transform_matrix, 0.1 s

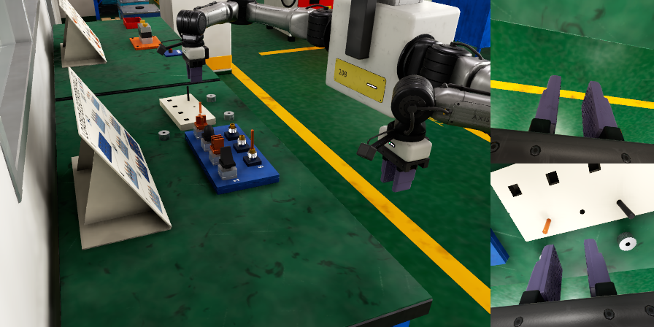R 418 -412 137, 0 0 -100, -13 -99 0, 28. L 321 390 150, 0 0 -100, -14 -99 0, 27. Base. Camera 951 906 630, -42 -76 -51, -88 48 0
right matrix: 0.991 -0.134 -0.001 0.418 -0.134 -0.991 0.002 -0.412 -0.001 -0.002 -1.000 0.137; gripper: 0.028
left matrix: 0.990 -0.139 -0.004 0.321 -0.139 -0.990 -0.004 0.390 -0.003 0.005 -1.000 0.150; gripper: 0.027
base: 0.000 0.000 0.000

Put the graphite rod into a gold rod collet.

right matrix: 0.991 -0.136 -0.001 0.417 -0.136 -0.991 -0.003 -0.466 0.000 0.003 -1.000 0.126
left matrix: 0.990 -0.139 -0.004 0.322 -0.139 -0.990 -0.004 0.389 -0.004 0.004 -1.000 0.151
